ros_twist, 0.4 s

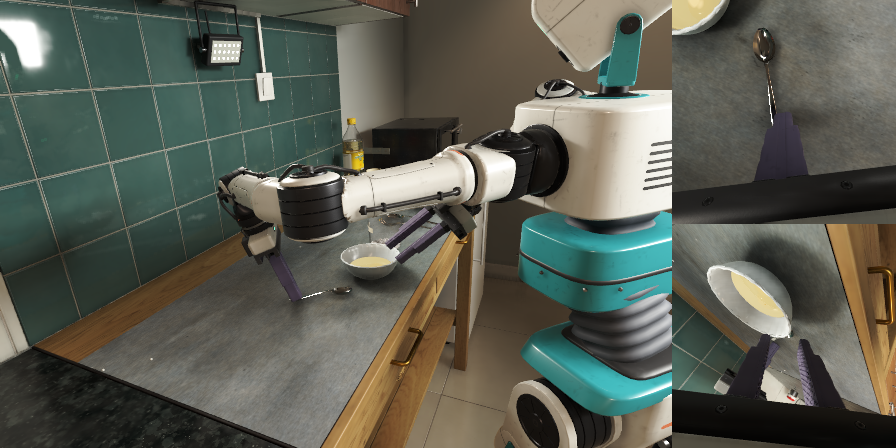R 284 305 83, 18 79 -59, -91 -9 -41, 36. L 302 538 21, -7 -32 -95, -98 21 0, 0. Camera -477 681 456, 90 -28 -34, -32 -94 -6

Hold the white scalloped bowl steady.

right_twist: {linear: {x: 0.000, y: 0.000, z: 0.000}, angular: {x: 0.00, y: 0.00, z: 0.00}}
right_gripper: {position: 0.036}
left_twist: {linear: {x: -0.005, y: -0.022, z: 0.027}, angular: {x: 0.00, y: 0.00, z: 0.00}}
left_gripper: {position: 0.028}
